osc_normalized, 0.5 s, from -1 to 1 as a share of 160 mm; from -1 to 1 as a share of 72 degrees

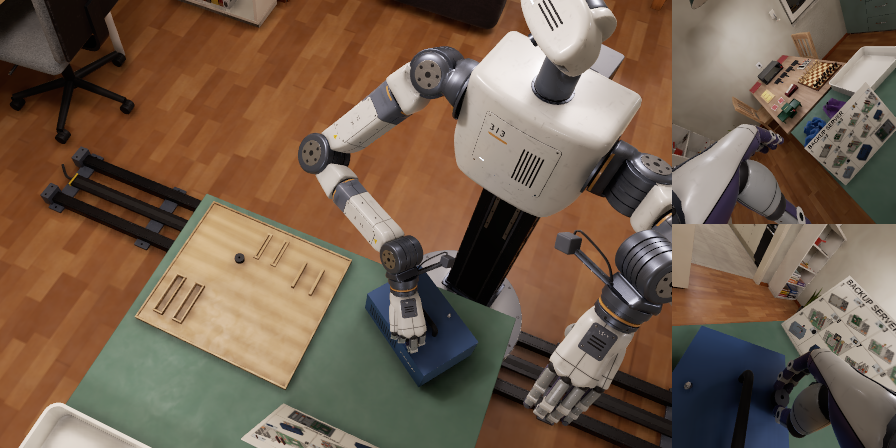R 413 8 114, 3 4 -100, 67 74 5, 16, tips 11 31 123, 24 60 125, 7 64 125, -10 40 60, -21 40 55. L 522 260 602, 0 0 -100, -100 0 0, 96, tips 15 12 123, 21 -106 124, 4 -106 125, -13 -107 122, -28 -104 102. Base. Camera 954 171 1487, -42 -30 -86, -62 79 3

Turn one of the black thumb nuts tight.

[-0.008, 0.005, 0.000, 0.001, 0.000, -0.356, 1.00, 0.021, 0.000, -0.002, 0.000, 0.000, 0.000, -0.004, -0.007, -0.006, 0.001, 0.011, -0.020, -0.004, 0.013, -0.021, 0.000, 0.000, 0.000, 0.000, 0.000, 0.000, -1.00, 0.000, 0.000, 0.000, 0.000, 0.000, 0.000, 0.000, 0.000, 0.000, 0.000, 0.000, 0.000, 0.000, 0.000, 0.000, 0.000, 0.000, 0.000]
